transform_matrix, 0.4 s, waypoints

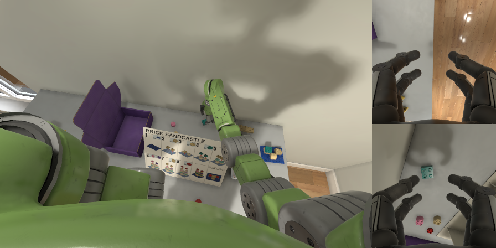R 554 -36 106, -1 -1 -100, -89 -45 2, 46, tips 18 -31 147, 18 31 147, -18 31 146, -18 -31 147. L 37 506 221, 0 0 -100, -100 0 0, 46, tips 18 31 147, 18 -31 147, -18 -31 147, -18 31 147. Base. Camera 95 13 887, 45 8 -89, 17 -98 0
right matrix: 0.454 -0.891 -0.014 0.554 -0.891 -0.454 -0.011 -0.036 0.003 0.017 -1.000 0.106; gripper: 0.046; thumb: 0.018 -0.031 0.147; index: 0.018 0.031 0.147; middle: -0.018 0.031 0.146; ring: -0.018 -0.031 0.147
left matrix: -0.002 -1.000 -0.002 0.037 -1.000 0.002 0.000 0.506 0.000 0.002 -1.000 0.221; gripper: 0.046; thumb: 0.018 0.031 0.147; index: 0.018 -0.031 0.147; middle: -0.018 -0.031 0.147; ring: -0.018 0.031 0.147
base: 0.000 0.000 0.000

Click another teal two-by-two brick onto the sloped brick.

right matrix: 0.505 -0.863 0.001 0.559 -0.863 -0.505 -0.001 -0.016 0.001 0.000 -1.000 0.084; gripper: 0.047; thumb: 0.018 -0.032 0.146; index: 0.018 0.032 0.147; middle: -0.018 0.030 0.147
left matrix: -0.002 -1.000 -0.001 0.037 -1.000 0.002 0.000 0.506 0.000 0.001 -1.000 0.221; thumb: 0.018 0.030 0.146
